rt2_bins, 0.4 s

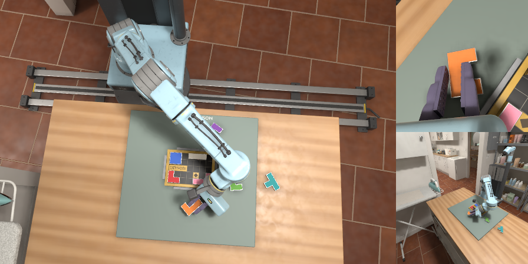R 645 302 55, 58 -58 -57, -71 -71 0, 18. Base. Camera 633 323 1028, -22 -2 -98, -8 100 -1

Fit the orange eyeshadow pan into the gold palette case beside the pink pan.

0 113 127 141 127 128 208 224 128 128 128
